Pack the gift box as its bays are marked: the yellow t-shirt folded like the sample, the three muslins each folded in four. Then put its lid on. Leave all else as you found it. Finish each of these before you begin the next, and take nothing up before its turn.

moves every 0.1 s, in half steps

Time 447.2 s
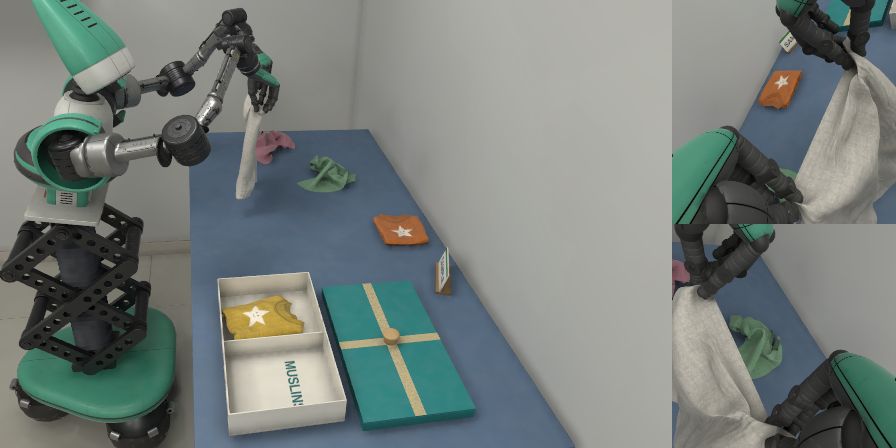C531 R448657669493600498570506571000t515536624i522550626m504550627r488547622l472549610e416647579 L440656710492600499412494547000t514456624i522446627m504457623r487453622l472451610e370666748

R475486428497500514500 L475486428497500514500e513466489
R473496422498500517500 L475496423496500516500e510472490
R473498422497500519500 L473498422496500516500e511474488
R473496422495500518500 L473496422496500516500e513468484
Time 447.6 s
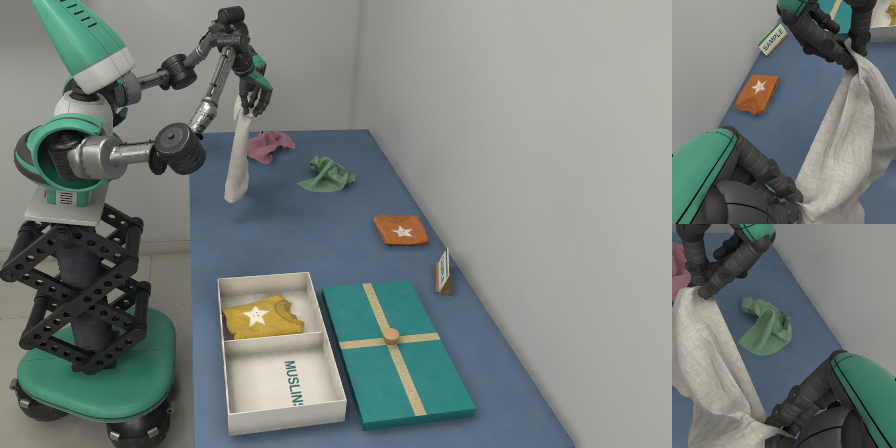C531 R443655656484599497569513571000t515536624i522550626m504550627r488547622l472549610e415648568 L435654697483599497413487547000t514456624i522446627m504457623r487453622l472451610e373659746

R472498424495500518500 L472498424495500518500e518476480
R472496424495500518500 L472496424495500518500e523482474
R474498425495500518500 L472496424496500516500e520480475
R475498423495500518500 L472496424496500516500e514472478
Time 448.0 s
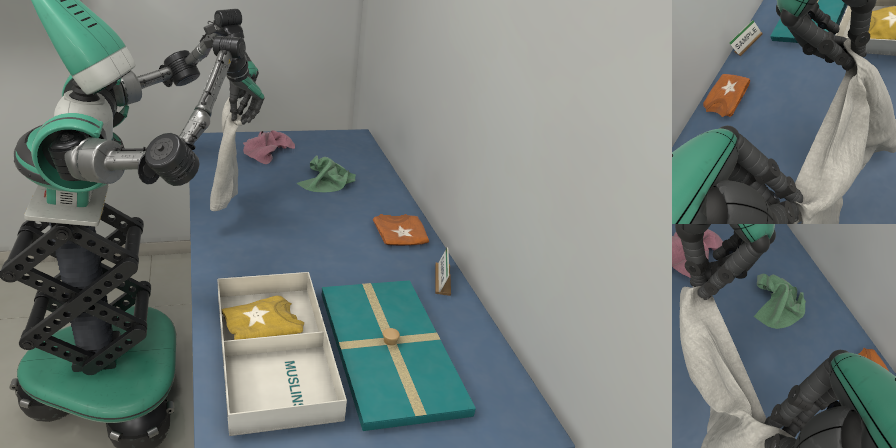C531 R437654640472596494567524570000t515536624i522550626m504550627r488547622l472549610e412650558 L429653681471596494415477548000t514456623i522446627m504457623r487453622l472451610e376654741

R473500427496500516500 L473498427496500516500e515476476
R476504447498500512500 L477504445496500512500
R481510467498498508500 L482510466498500508500
R484512480499498506500 L484514480497500505500
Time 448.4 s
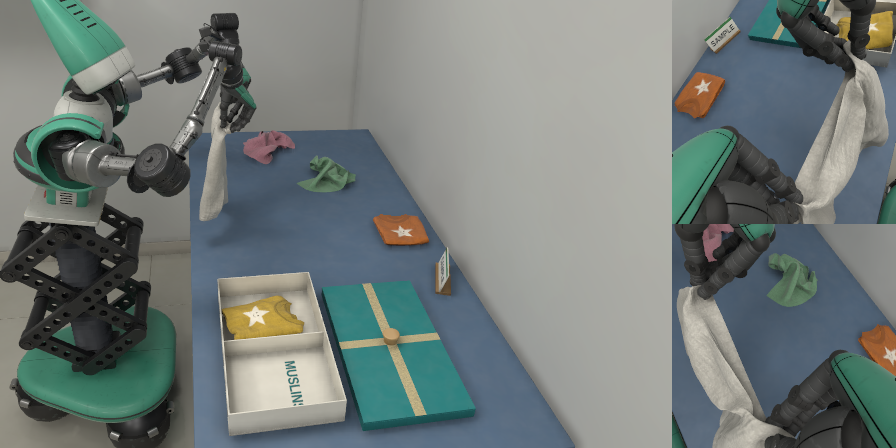C531 R432655627463593493565531570000t515536624i522550626m504550627r488547622l472549610e409653550 L424654668463593493417471548000t514456623i522446627m504457623r487453622l472451610e379652738

R484512483497500505500 L483514484497500505500
R483514482497500505500 L484514483498500504500
R485514481497500505500 L487514482500500504500
R499518488 L499516488
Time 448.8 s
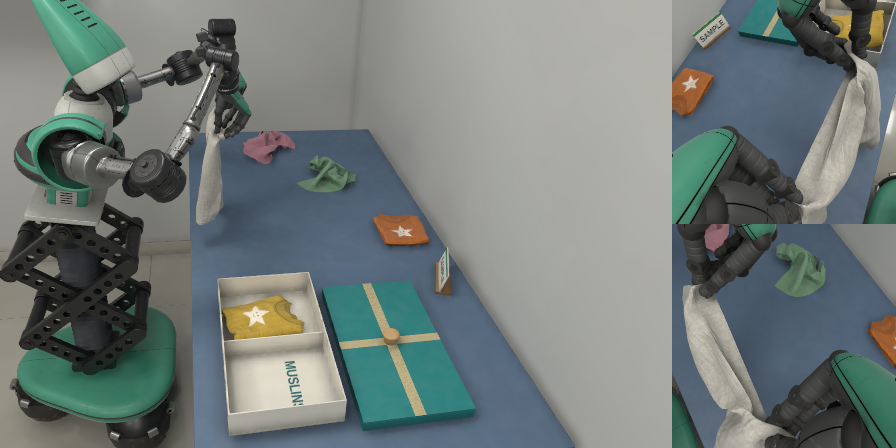C531 R428658623459591491563535570000t515536624i522550626m504550627r488547622l472549610e407655547 L420657664459591492419468548000t514456623i522446627m504457623r487453622l472451610e380653737

R514520499500500500500 L513520498501500498500
R524522506502500496500 L522524505500500496500
R526522507 L524524506
R524524506500500496500 L524522506500500496500
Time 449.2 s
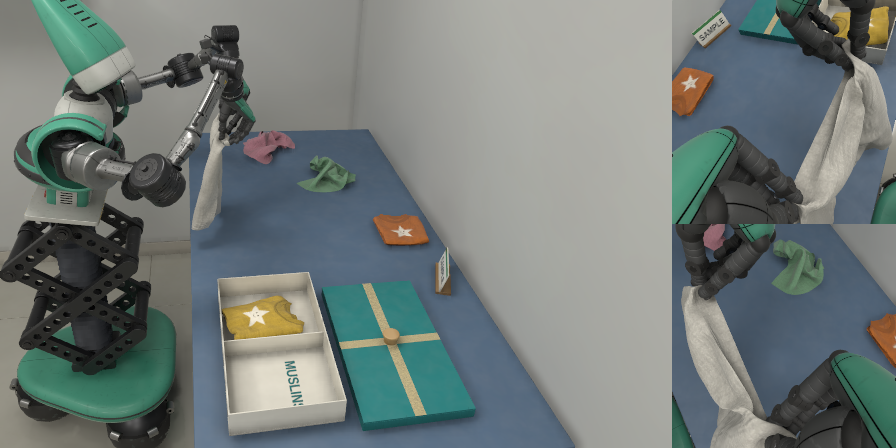C531 R432662623460591492563534570000t515536624i522550626m504550627r488547622l472549610e407657546 L423661664460591492418469548000t514456623i522446627m504457623r487453622l472451610e380656737

R522522505500500496500 L522522505
R522522505500500496500 L522522505500500496500
R525524504500500496500 L524524506500500496500
R535532507501500494500 L535532507501500494500
